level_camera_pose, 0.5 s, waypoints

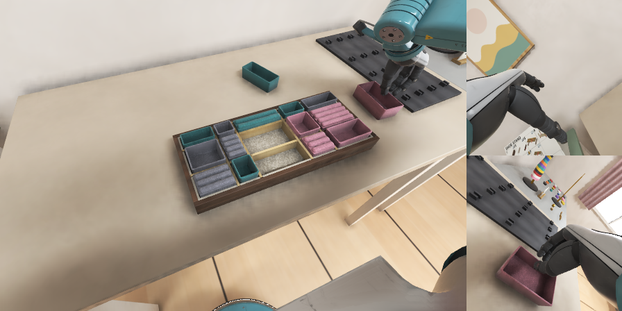R 405 348 465, 7 100 1, 95 -7 30, 9, tips 15 35 125, 21 60 125, 4 59 125. L -403 17 120, -21 82 53, 30 57 -76, 96, tips 15 12 123, 21 -106 124, 4 -106 125. Base. Head -22 54. Camera 393, 0 81 59, 100 0 0
R601587366507600501595493530009t500500500i500500500m500500500 L399504280479582553530557424096t500500500i500500500m500500500 B500500500 E500500

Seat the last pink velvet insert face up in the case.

R601589366507600502595493530000t500505499i500494499m500495499
